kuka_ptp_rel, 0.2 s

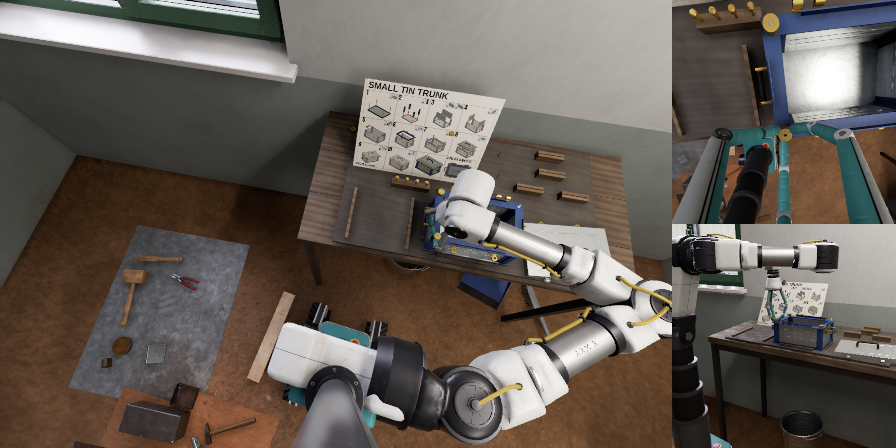R joints 89 56 -91 137 86 -91 -158, 429 -179 140, 2 -3 -100, -52 -85 1, 14, tips 0 -12 198, 13 8 198, -12 7 199. Torso joints 407. Base. Camera 41 8 1056, 34 11 -93, 29 -96 0

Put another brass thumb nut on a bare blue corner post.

PTP_REL {A1 0.71, A2 -0.42, A3 0.08, A4 -0.83, A5 1.38, A6 -0.47, A7 22.92}
GRIP(0.3)
SET_middle({middle_x -0.5, middle_y 0.5, middle_z 1.0})
SET_torso({t1 -3.3})
